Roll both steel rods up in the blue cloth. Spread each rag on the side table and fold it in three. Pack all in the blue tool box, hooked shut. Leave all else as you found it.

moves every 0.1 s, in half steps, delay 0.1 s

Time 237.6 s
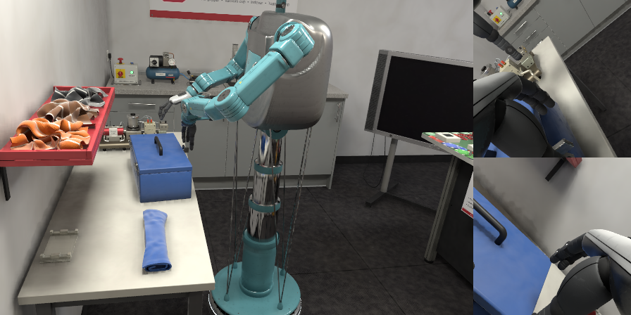C522 R433641697476597490410475464090t515494625i521599626m504599626e504591773 L455658666500600500534500406080t515501625i521405625m504406625e499591585

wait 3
L499504502
L498506504500502500500
L498508505
L496510505
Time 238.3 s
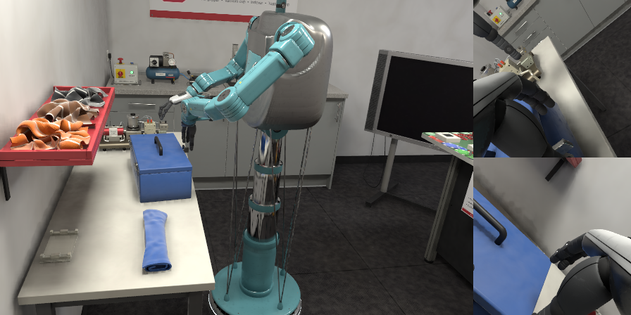C522 R433641697476597490410474464090t515494625i521599626m504599626e504591773 L455658666501600500533500406080t515501625i521405625m504406625e499591585

L496510505500502500500
L495508507
L496508509499504502500
L497508507
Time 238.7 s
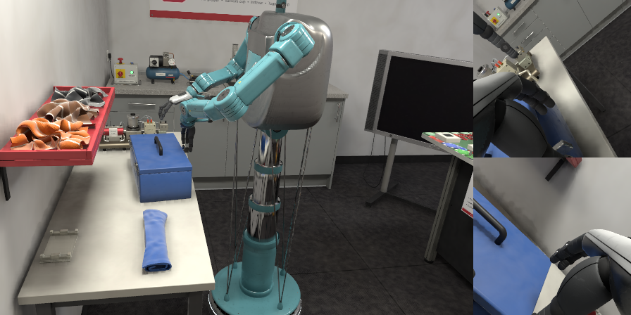C522 R433641697476597490410474464090t515494625i521599626m504599626e504591773 L454660667501600500532500405080t515501625i521405625m504406625e498591587

L495506507500502500500
L496506509500502500500
L495504511500502500500
L495502511
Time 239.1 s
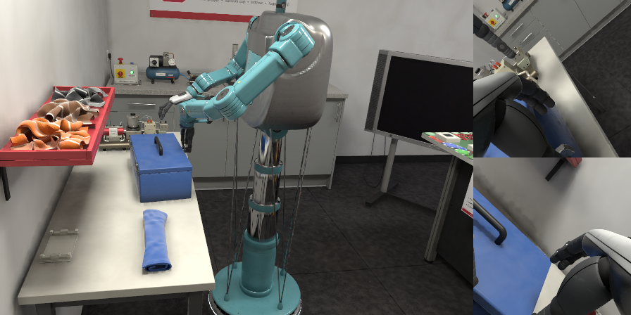C522 R433641697476597490410474464090t515494625i521599626m504599626e504591773 L453662669500600500530500405080t515501625i521405625m504406625e498591590

L495502511
L495500511
L496502509
L495502511
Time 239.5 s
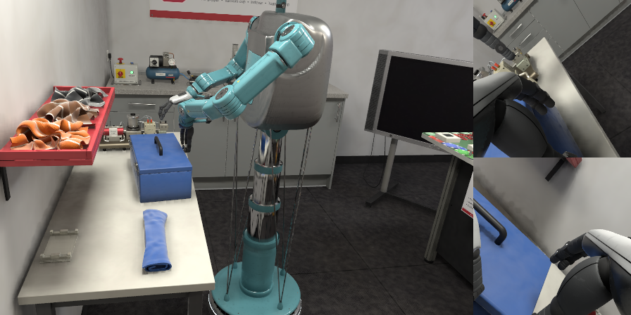C522 R433641697476597490410474464090t515494625i521599626m504599626e504591773 L452662671500600500530500404080t515501625i521405625m504406625e497591593

L497502512
L497502512
L497504512t500499500
L495504511t500498500
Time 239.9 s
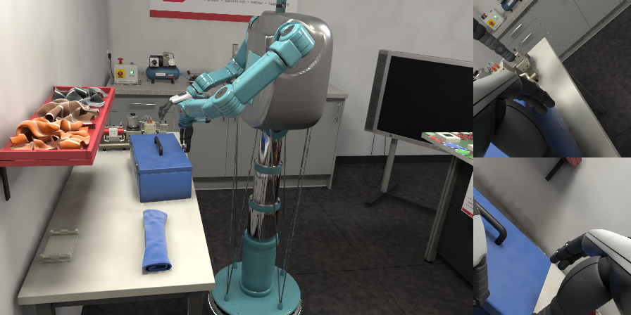C522 R433641697476597490410474464090t515494625i521599626m504599626e504591773 L451663673500600500530500404081t515502624i521405625m504406625e497591596

L495506511
L496506509t500497500
L498506510
L498506510t500497500
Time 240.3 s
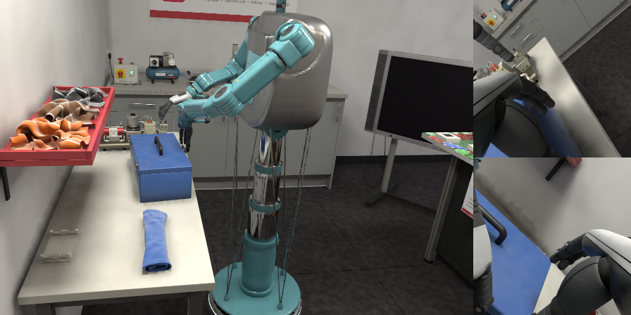C522 R433641697476597490410474464090t515494625i521599626m504599626e504591773 L451664675500600500530500405081t515502624i521405625m504406625e496591598

L496508509
L496508509
L498508510t500497501
L498508510
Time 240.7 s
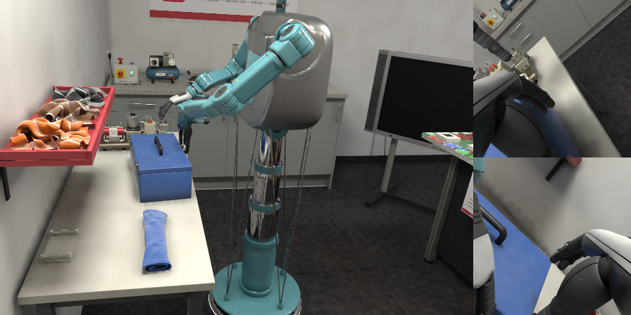C522 R433641697476597490410474464090t515494625i521599626m504599626e504591773 L450665677500600500530500405081t515502624i521405625m504406625e496592601

L498508505t500496501
L498506505
hold
hold
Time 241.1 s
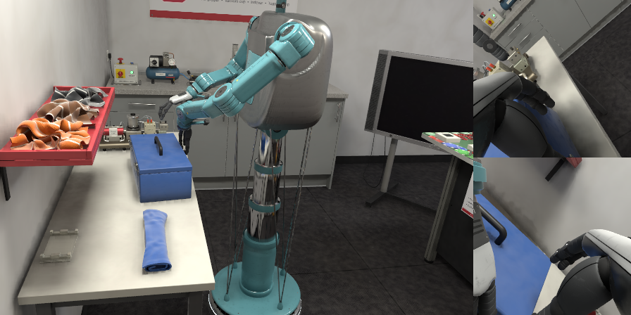C522 R433641697476597490410474464090t515494625i521599626m504599626e504591773 L449667679500600500530500404080t515501625i521405625m504406625e496592604

Lt500497500
hold
hold
L505488498
R501502498 L512476497
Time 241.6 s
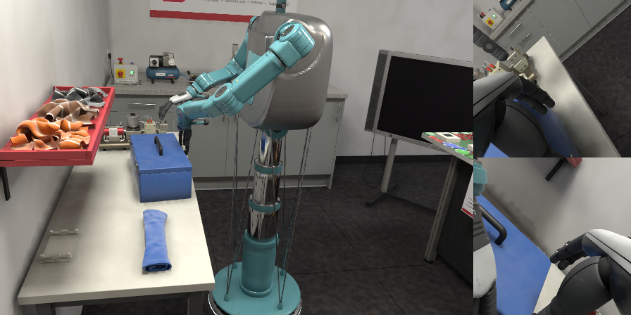C522 R433641697476597490410474464090t515494625i521599626m504599626e504591773 L449667679500600500530500404079t515500624i521405625m504406625e496592604

R502504496499502502500 L518464488500498500500t500501500
R503504497 L522456479500494500500t500502500
R503504497499502502500 L522452466500488500500
R502504496498502504500 L520450454500482500500
